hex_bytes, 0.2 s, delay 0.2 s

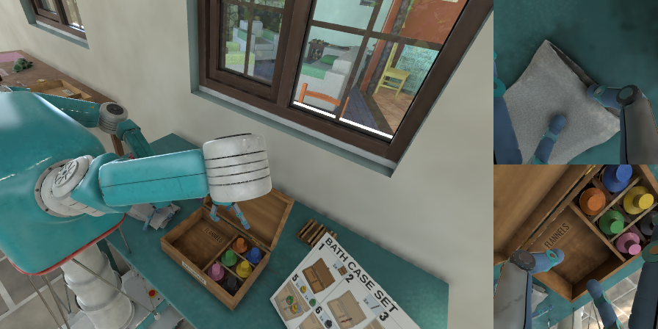R -19 610 521, 0 100 1, -59 1 -81, 40, tips 0 -26 123, 96 0 109, 0 27 123, -96 0 108. L -263 793 653, 0 100 1, 88 0 -47, 39, tips 0 26 123, 96 0 108, 0 -26 123, -96 0 108. Base. Camera 811, 6 61 79, 100 -10 0

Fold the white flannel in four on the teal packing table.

800800800800800800AF48008008008008008008008008008008008007FE7FF80F800800800C5B800800800800800800800800800800800800800800800
